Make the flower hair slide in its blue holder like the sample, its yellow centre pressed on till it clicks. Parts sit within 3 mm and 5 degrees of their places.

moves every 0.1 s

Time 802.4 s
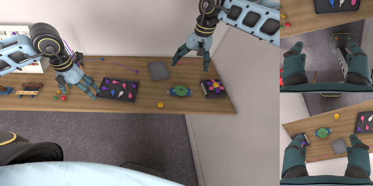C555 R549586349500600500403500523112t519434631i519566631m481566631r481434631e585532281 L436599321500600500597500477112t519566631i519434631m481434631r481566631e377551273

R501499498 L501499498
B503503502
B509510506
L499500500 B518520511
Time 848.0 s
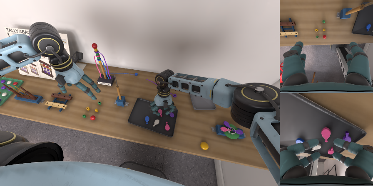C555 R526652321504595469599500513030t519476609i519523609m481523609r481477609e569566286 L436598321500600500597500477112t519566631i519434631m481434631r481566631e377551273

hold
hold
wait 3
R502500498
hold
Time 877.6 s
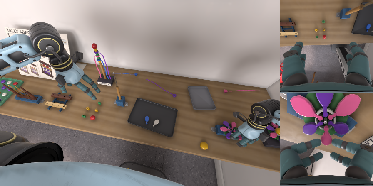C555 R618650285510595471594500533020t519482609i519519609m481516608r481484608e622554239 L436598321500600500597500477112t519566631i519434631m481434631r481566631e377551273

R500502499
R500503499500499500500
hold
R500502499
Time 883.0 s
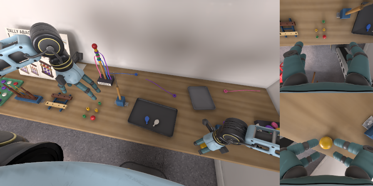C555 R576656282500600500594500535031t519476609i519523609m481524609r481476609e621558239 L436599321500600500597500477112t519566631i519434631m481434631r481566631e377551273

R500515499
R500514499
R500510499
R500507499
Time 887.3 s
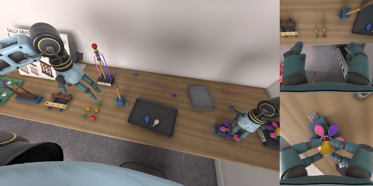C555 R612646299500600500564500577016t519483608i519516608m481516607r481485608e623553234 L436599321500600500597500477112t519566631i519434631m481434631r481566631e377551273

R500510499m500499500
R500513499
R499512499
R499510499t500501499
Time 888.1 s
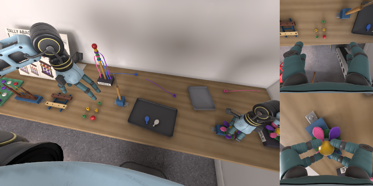C555 R612652299500600500564500577016t519484608i519516608m481516608r481485608e622555236 L436599321500600500597500477112t519566631i519434631m481434631r481566631e377551273

R500502499
hold
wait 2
Rm500499499r500501499
Ri500499500m500499500r500501500
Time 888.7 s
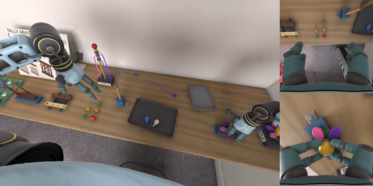C555 R612653299500600500564500577016t519484608i519516608m481516608r481485608e622555236 L436599321500600500597500477112t519566631i519434631m481434631r481566631e377551273

Rt500499500i500501500m500501500r500499500
Rt500497500i500503500m500503500r500497500
hold
hold
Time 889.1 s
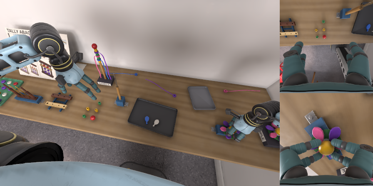C555 R612653299500600500564500577020t519481608i519518608m481518608r481482608e622555236 L436599321500600500597500477112t519566631i519434631m481434631r481566631e377551273

R499499499i500502500r500498500
R499495499t500499501m500501501r500498501
R499492499i500502501m500501501
R500490499i500501501
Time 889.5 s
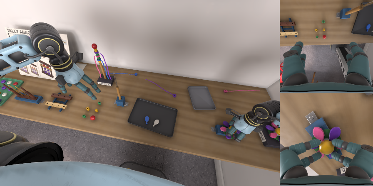C555 R612652299500600500564500577023t519480608i519520608m481519608r481480608e622555236 L436599321500600500597500477112t519566631i519434631m481434631r481566631e377551273

R500490499m500501501
hold
R500496500m500501500
hold
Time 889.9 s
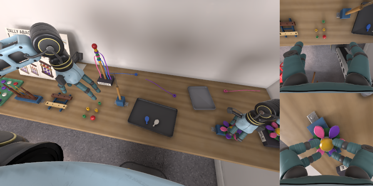C555 R612649299500600500564500577024t519480609i519520609m481520609r481480609e623554235 L436599321500600500597500477112t519566631i519434631m481434631r481566631e377551273

hold
hold
Rt500504500i500495500m500495500r500505500
hold
Rt500504500i500495500m500495500
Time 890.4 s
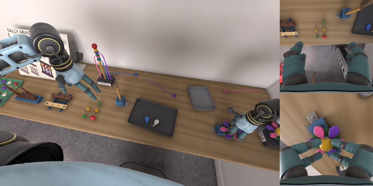C555 R612649299500600500564500577017t519483609i519517609m481517609r481484609e623554235 L436599321500600500597500477112t519566631i519434631m481434631r481566631e377551273

Rt500504500i500495500m500495500r500505500
Rt500504500i500495500m500495500r500504500
Rt500504500i500495500m500495500r500504500
Rt500504500i500495500m500495500r500504500
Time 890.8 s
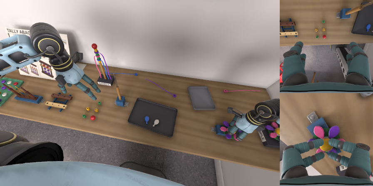C555 R612649299500600500564500577007t519488609i519511609m481512609r481488609e623554235 L436599321500600500597500477112t519566631i519434631m481434631r481566631e377551273

Rt500504500i500495500m500495500r500504500
Rt500504500i500495500m500495500r500504500
Rt500504500i500495500m500495500r500504500
Rt500504500i500496500m500496500r500504500
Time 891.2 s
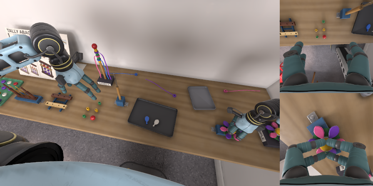C555 R612649299500600500564500577000t519492609i519506609m481506609r481492609e623554235 L436599321500600500597500477112t519566631i519434631m481434631r481566631e377551273

R500501499t500501500i500499499m500499499r500501500
R500502499t500501499i500497498m500497498r500503498
R500504499t500502499r500503498
R500505499t500502499
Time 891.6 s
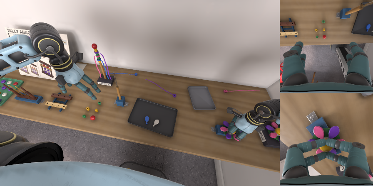C555 R612650299500600500564500577000t519493609i519506609m481506609r481493609e623554235 L436599321500600500597500477112t519566631i519434631m481434631r481566631e377551273

R500507499
R500508498t500503498i500495497m500495497r500504497
R501510498i500494496m500494496r500506496
R501512498t500503498m500494497r500506497
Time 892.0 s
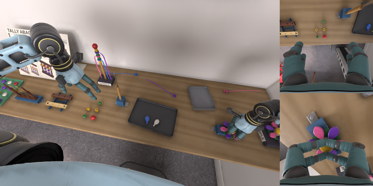C555 R613651300500600500564500577000t519494607i519505607m481505607r481494607e623555236 L436599321500600500597500477112t519566631i519434631m481434631r481566631e377551274

R501512498
R500512498
hold
R500511498r500505499
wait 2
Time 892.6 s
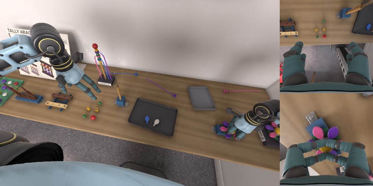C555 R613651300500600501564499577000t519494606i519505607m481505606r481494606e623555237 L436599321500600500597500477112t519566631i519434631m481434631r481566631e378551274

hold
R500512498
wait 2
R500503498t500501501i500497499m500497500r500503500
R500495498t500492504i500507503m500507504r500493504
R500485498t500482505i500519505m500519506r500482506
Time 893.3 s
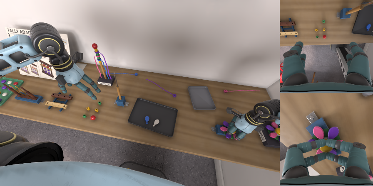C555 R612650299500600500564500577000t519491608i519507608m481507608r481492608e623555236 L436599321500600500597500477112t519566631i519434631m481434631r481566631e377551273

R501475498t500481505i500522505m500522505r500479505e503489489
R500461498t500484502
R499452497t500492501
R499448498t500497500
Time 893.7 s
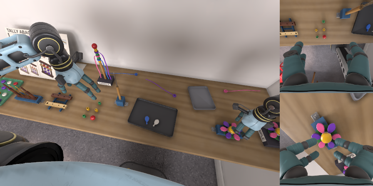C555 R612638299500600500564500577038t519472612i519527612m481526612r481473612e624551231 L436598321500600500597500477112t519566631i519434631m481434631r481566631e377551273

R500449499
R500456499
R500465499
R500477499
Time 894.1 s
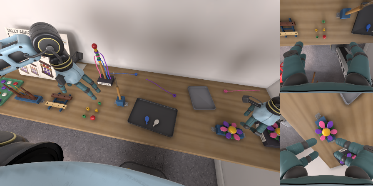C555 R612624299500600500564500577039t519472612i519527612m481527612r481473612e624549226 L436598321500600500597500477112t519566631i519434631m481434631r481566631e377551273

R499486499
R500493499
hold
R500499499
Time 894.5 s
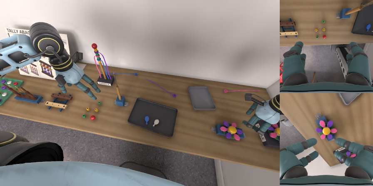C555 R612622299500600500564500577039t519472612i519527612m481527612r481473612e624548225 L436598321500600500597500477112t519566631i519434631m481434631r481566631e377551273

hold
hold
hold
hold
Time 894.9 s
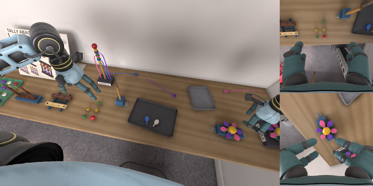C555 R612622299500600500564500577039t519472612i519527612m481527612r481473612e624548225 L436598321500600500597500477112t519566631i519434631m481434631r481566631e377551273

hold
hold
hold
hold
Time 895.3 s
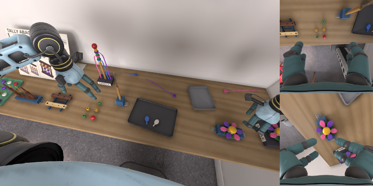C555 R612622299500600500564500577039t519472612i519527612m481527612r481473612e624548225 L436598321500600500597500477112t519566631i519434631m481434631r481566631e377551273

done
